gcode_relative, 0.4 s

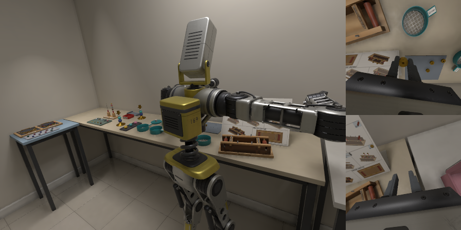R 439 -396 219, 70 12 -70, 18 -98 0, 29. L 376 145 196, 1 0 -100, 0 100 0, 22. Base. Camera -583 -589 592, 60 74 -31, 75 -65 -11

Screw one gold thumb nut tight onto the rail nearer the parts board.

T2 G91 G1 X-20.1 Y-93.1 Z-9.2 A-0.1 B0.0 C26.9 S0.7
